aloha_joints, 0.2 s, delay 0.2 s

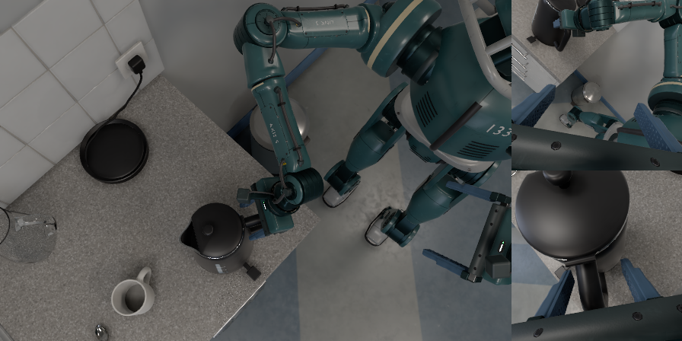R joints -67 146 66 103 76 -79 -80, 538 -187 158, 43 -25 -87, -50 -86 0, 66. L joints 84 41 -34 114 -63 90 29, 348 81 398, 4 -75 -66, -82 -40 41, 110. Torso joints 449. Camera 660 -49 1114, -21 -21 -95, -69 72 0
[1.465, 0.721, -0.593, 1.994, -1.097, 1.568, 0.508, 1.00, -1.177, 2.552, 1.147, 1.797, 1.324, -1.380, -1.394, 0.60, 0.449]

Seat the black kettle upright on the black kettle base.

[1.490, 0.710, -0.593, 1.974, -1.090, 1.581, 0.515, 1.00, -1.162, 2.551, 1.155, 1.796, 1.340, -1.393, -1.405, 0.60, 0.410]
